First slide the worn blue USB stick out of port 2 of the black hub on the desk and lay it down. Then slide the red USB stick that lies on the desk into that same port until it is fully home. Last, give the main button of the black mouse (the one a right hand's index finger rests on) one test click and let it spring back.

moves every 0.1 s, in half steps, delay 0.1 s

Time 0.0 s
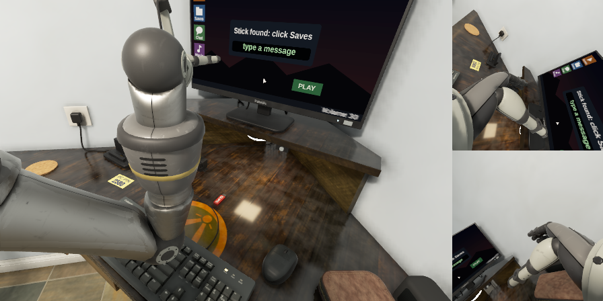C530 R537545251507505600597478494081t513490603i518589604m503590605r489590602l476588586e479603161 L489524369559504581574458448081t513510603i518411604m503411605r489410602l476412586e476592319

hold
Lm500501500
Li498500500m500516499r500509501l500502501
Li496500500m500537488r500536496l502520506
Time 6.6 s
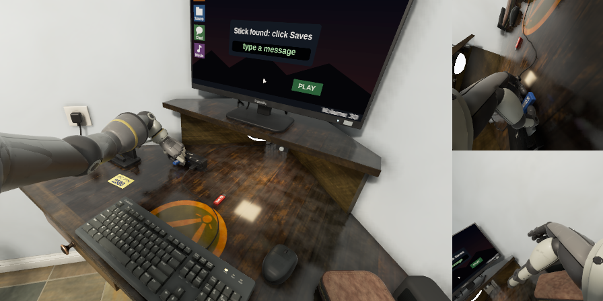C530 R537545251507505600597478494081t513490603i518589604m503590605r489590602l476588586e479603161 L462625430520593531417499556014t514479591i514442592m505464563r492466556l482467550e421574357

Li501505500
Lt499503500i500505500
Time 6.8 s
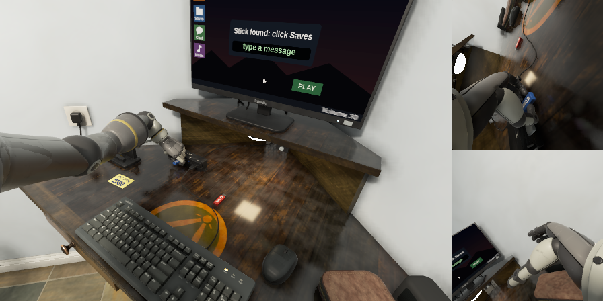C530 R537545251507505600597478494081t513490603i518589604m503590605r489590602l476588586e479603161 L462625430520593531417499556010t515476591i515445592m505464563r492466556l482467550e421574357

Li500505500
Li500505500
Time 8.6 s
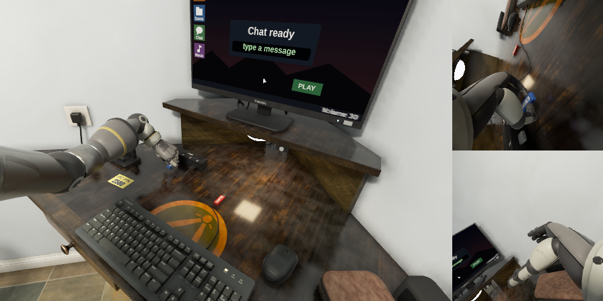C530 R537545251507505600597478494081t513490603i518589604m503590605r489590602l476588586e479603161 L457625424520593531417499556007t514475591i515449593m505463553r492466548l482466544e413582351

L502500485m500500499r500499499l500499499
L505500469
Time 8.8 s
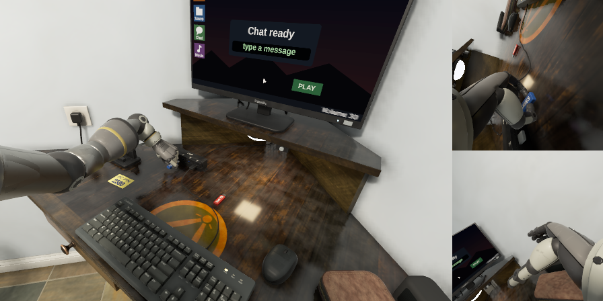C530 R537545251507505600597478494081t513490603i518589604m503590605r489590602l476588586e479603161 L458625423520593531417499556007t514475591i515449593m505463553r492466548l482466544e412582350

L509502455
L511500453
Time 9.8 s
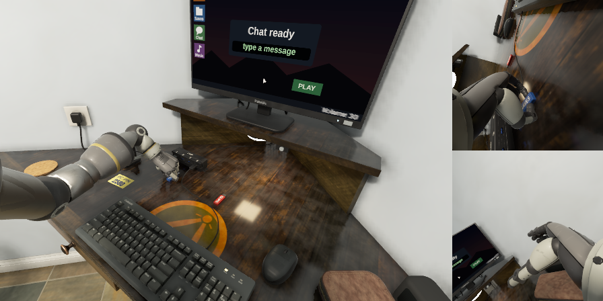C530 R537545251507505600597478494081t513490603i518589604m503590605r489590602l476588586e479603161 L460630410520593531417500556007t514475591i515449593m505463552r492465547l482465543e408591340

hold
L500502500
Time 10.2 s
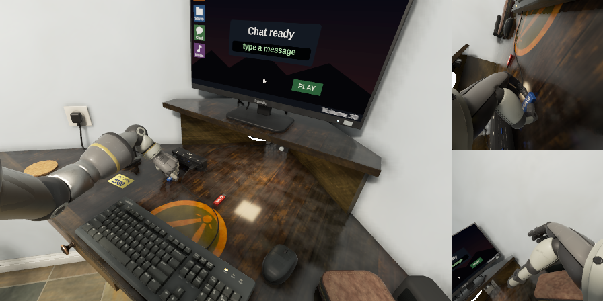C530 R537546251507505600597479494081t513490603i518589604m503590605r489590602l476588586e479603161 L460630410520593531417500556007t515475591i515449592m505463552r491464547l482465543e408591340

Lt500501500i499500500
Li500499500
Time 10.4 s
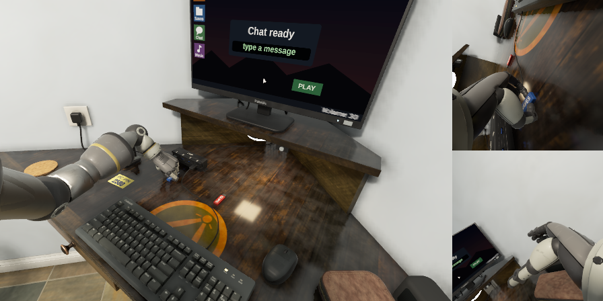C530 R537546251507505600597478494081t513490603i518589604m503590605r489590602l476588586e479603161 L460630410520593531417500556007t515475591i515449592m505463552r491464547l482465543e408591340

Lt500501500i500499500
L500500500t500501500i500498500
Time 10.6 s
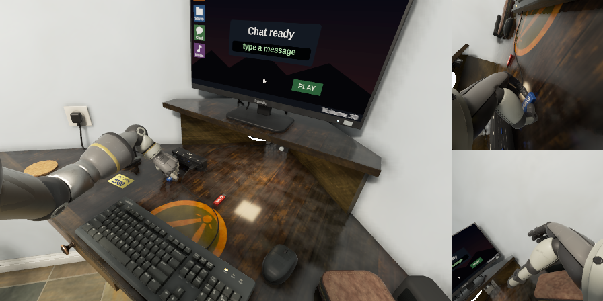C530 R537545251507505600597478494081t513490603i518589604m503590605r489590602l476588586e479603161 L460630410520593531417500556008t515476591i515448592m505463552r491464547l482465543e407591340

Lt500503500i500496500
Lt499507499i499492499m500501503r500501502l500501502
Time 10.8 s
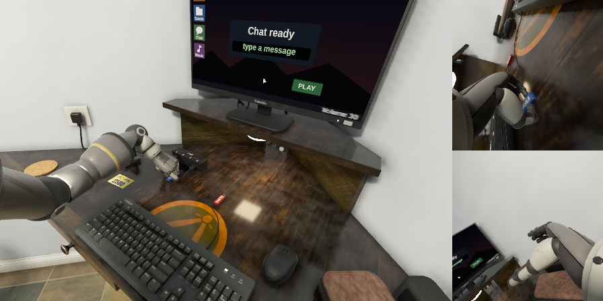C530 R537545251507505600597478494081t513490603i518589604m503590605r489590602l476588586e479603161 L460630410520593531417500556010t515477591i515447592m505463552r491464547l482465543e407591340

Li499491499m500501506r501502503l501502503
Lt499502499i499494499m500502506r500502505l501502505
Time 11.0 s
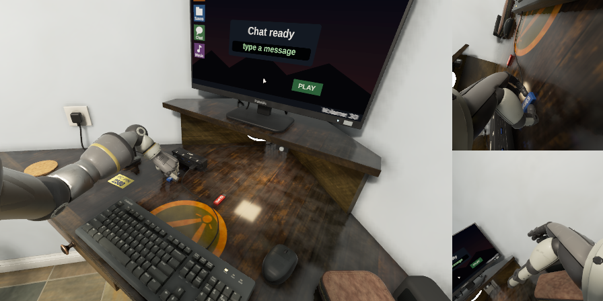C530 R537545251507505600597478494081t513490603i518589604m503590605r489590602l476588586e479603161 L460630410520593531417499556016t514481591i514443592m505463554r491465548l481465544e407591340

Lt500499500i500499500m500500505r500500504l500500503
Lt500498500m500499504r500500502l500500502
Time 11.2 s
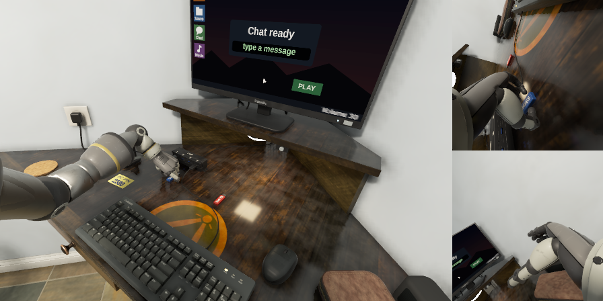C530 R537545251507505600597478494081t513490603i518589604m503590605r489590602l476588586e479603161 L460630410520593531417499556019t514482590i514439591m505464558r492466551l482467547e407591340

Li500502500m500499503r500500502l500500501
Lt500499500i500501500r500501502l500500501
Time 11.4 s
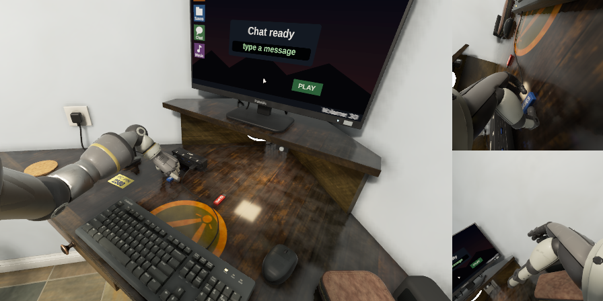C530 R537545251507505600597478494081t513490603i518589604m503590605r489590602l476588586e479603161 L460630410520593531417499556017t514481590i514440591m505464561r492466553l482467548e407591340

Lm500500501r500500502l500500501
L500498500r500500502l500500501
L500488500
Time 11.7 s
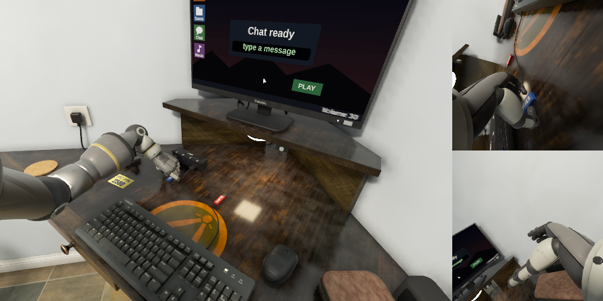C530 R537545251507505600597478494081t513490603i518589604m503590605r489590602l476588586e479603161 L460630410520593531417500556016t514481590i514441591m505463562r492466554l482467549e407591340

L500472500l501500501
L504454499
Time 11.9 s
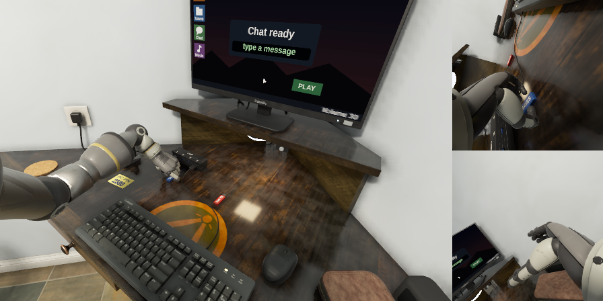C530 R537545251507505600597478494081t513490603i518589604m503590605r489590602l476588586e479603161 L460628410520593531417499556016t514480590i514441591m505463562r492466555l482467549e407591340

L510444493e501496504
L531444480
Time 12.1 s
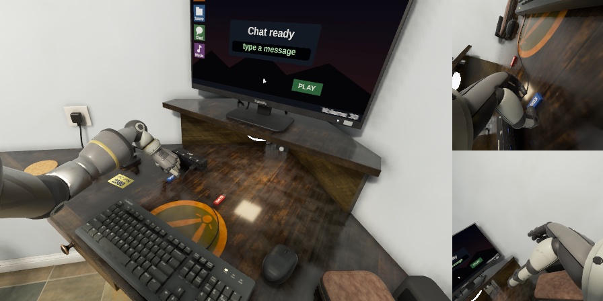C530 R537545251507505600597478494081t513490603i518589604m503590605r489590602l476588586e479603161 L461623410520593531417499556016t514480590i514441591m505463562r492466556l482467550e407590341

L556452464
L572472455
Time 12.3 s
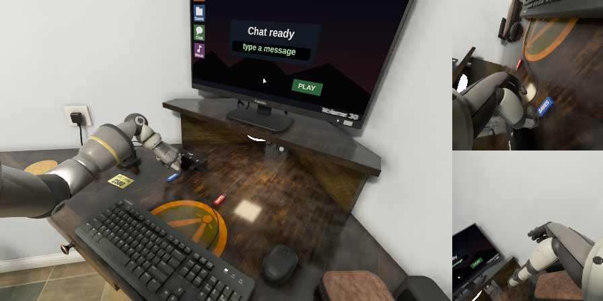C530 R537545251507505600597478494081t513490603i518589604m503590605r489590602l476588586e478603161 L465617408520593531417499556016t514480590i514441591m505463562r492466556l482467550e408591340

L579490451500502500500
L583498450
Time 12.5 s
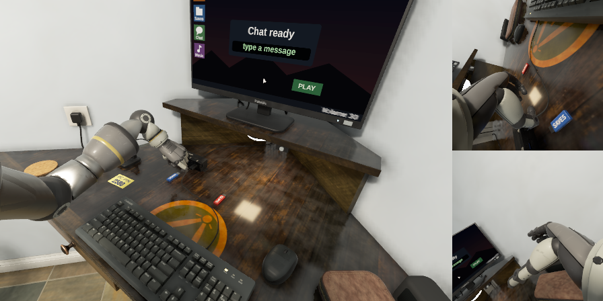C530 R537546251507505600597478494081t513490603i518589604m503590605r489590602l476588586e478603161 L473614402520593531417499556016t514480590i514441591m505463562r492466556l482467550e410593339

L583498450499502498500
L580498448
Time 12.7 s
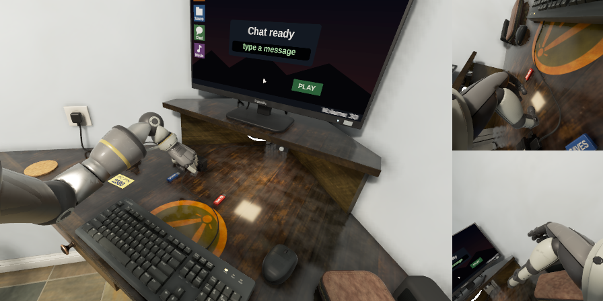C530 R537545251507505600597478494081t513490603i518589604m503590605r489590602l476588586e478603161 L482614397520593531417499556016t514480590i514441591m505463562r492466556l482467550e414595338

L577500451500502500500
L566500457e536512493
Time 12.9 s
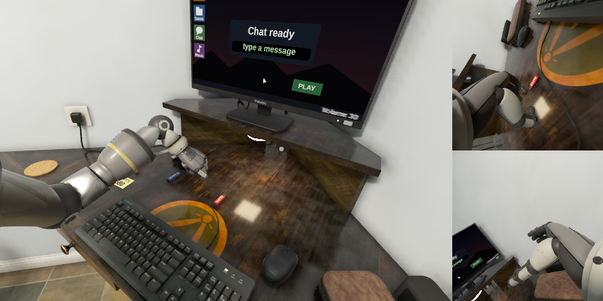C530 R537545251507505600597478494081t513490603i518589604m503590605r489590602l476588586e478603161 L490614391520593531418499557016t514480590i514441591m505463562r492466556l482467550e417596338

L556500464500502500500e534510494
L540500475
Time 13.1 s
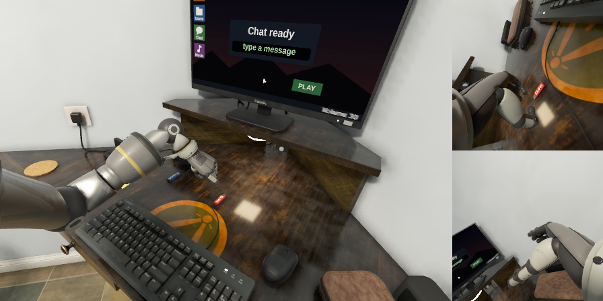C530 R537546251507505600597479494081t513490603i518589604m503590605r489590602l476588586e478603161 L497614387520593531418499557016t514480590i514441591m505463562r492466556l482467550e421597337

L528500483
L514500490
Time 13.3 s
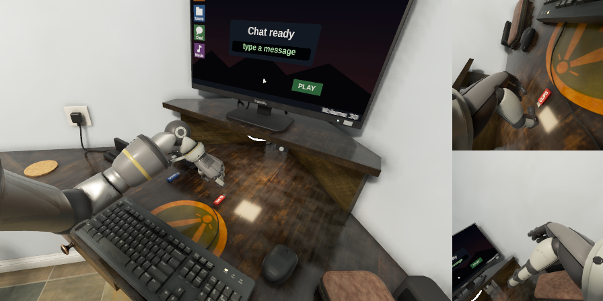C530 R537545251507505600597478494081t513490603i518589604m503590605r489590602l476588586e478603161 L500614385520593531418499558016t514480590i514441591m505463562r492466556l482467550e422597337

hold
hold
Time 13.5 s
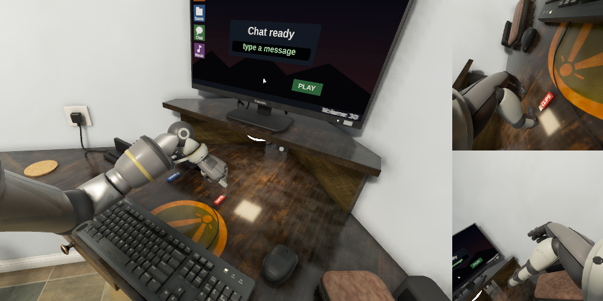C530 R537545251507505600597478494081t513490603i518589604m503590605r489590602l476588586e478603161 L502614384520593530418499558016t514480590i514441591m505463562r492466556l482467550e423598336

hold
hold
L505514503
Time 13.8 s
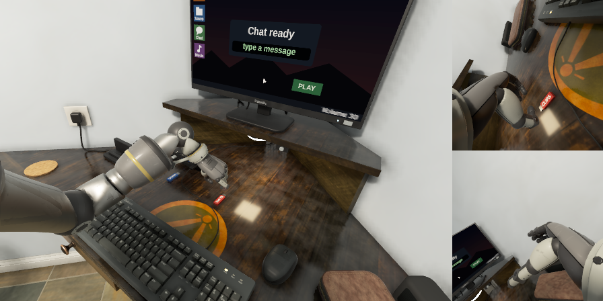C530 R537545251507505600597478494081t513490603i518589604m503590605r489590602l476588586e478603161 L502614384521593530418499558016t514480590i514441591m505463562r492466556l482467550e423598336

L510528505499500498500
L514538506499498498500
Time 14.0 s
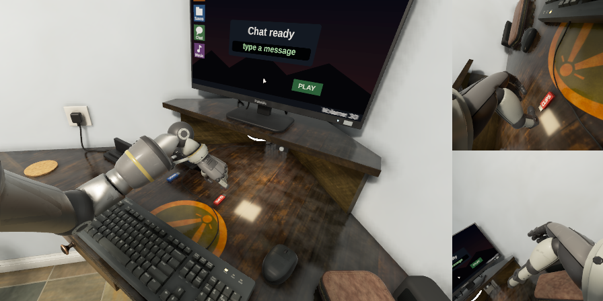C530 R537545251507505600597478494081t513490603i518589604m503590605r489590602l476588586e478603161 L503616384521593530418499558016t514480590i514441591m505463562r492466556l482467550e423598336

L517542507
L514544506500498500500
